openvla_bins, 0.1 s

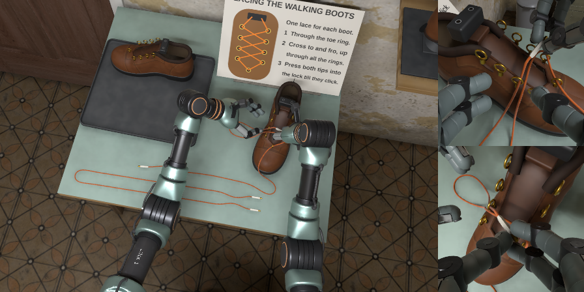R 192 -37 1355, -21 -3 98, 96 -20 20, 0, tips 0 -7 146, 12 8 147, -12 3 146. L 117 -74 1375, 80 18 57, 2 94 -33, 36, tips 0 27 146, 12 -26 147, -12 -26 147. Base. Camera 2144, 1 -36 -93

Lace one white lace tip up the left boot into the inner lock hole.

129 127 127 140 112 132 0 128 128 128 128 128 128 128 128 128 131 127 123 143 125 134 73 128 128 128 128 128 128 128 128 128 128 128 128
